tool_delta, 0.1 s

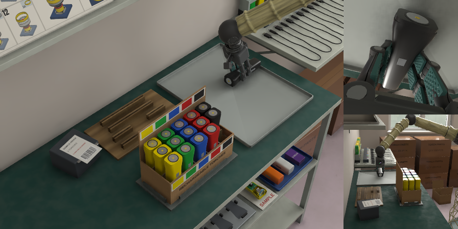R 254 1265 1569, 25 94 23, -69 0 72, 39. Base. Camera 2108, -1 69 72, 100 1 0

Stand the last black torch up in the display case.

R493494464499502503494 B500500500
